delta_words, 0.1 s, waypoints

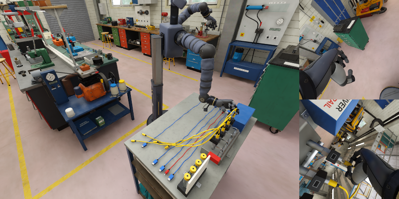R 510 602 631, 23 6 -97, 97 -4 23, 0, tips 17 38 104, 18 59 107, 6 45 63, -10 43 56, -22 42 51. L 569 261 1443, 0 100 0, -98 0 -19, 13, tips 17 -27 106, 17 -67 107, 6 -43 74, -10 -40 66, -21 -39 60. Base. Camera 807, -3 59 81, 100 4 0

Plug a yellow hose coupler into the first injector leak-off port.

R down 5 tipaway 0t505526483i508470473m500499501r500499500l501500500 L right 0 open 1t500500500i500500500m500500500r500500500l500500500 B500500499
